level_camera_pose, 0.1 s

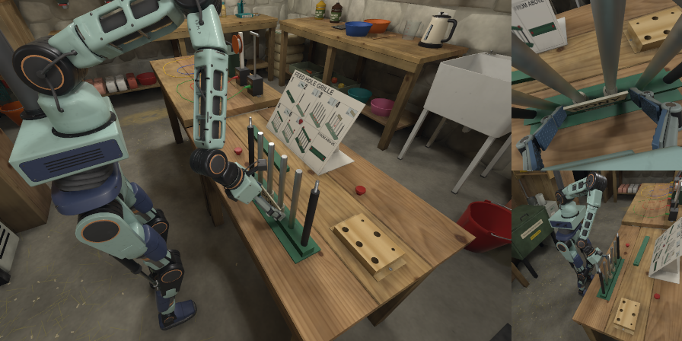R 38 563 506, 54 79 28, 46 0 -89, 132. Base. Camera 621, -1 65 76, 100 1 0
R510641376554579528546500411132 B500500500

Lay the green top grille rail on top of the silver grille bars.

R508638375
